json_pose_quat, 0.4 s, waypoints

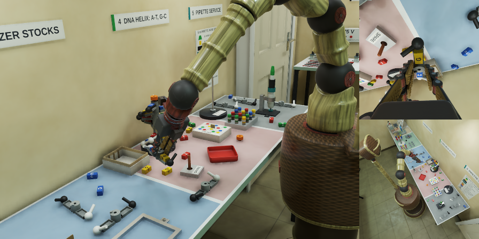R 608 281 128, 42 -39 -82, 70 72 2, 28. Base. Camera 291 1211 603, 24 -91 -35, -97 -23 -5
{"arm": {"position": [0.608, 0.281, 0.128], "rotation": [0.282, 0.361, 0.883, -0.106], "gripper": 0.028}, "base": [0.000, 0.000, 0.000]}

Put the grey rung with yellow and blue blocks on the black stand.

{"arm": {"position": [0.567, 0.185, 0.169], "rotation": [0.239, 0.595, 0.744, -0.188], "gripper": 0.018}}
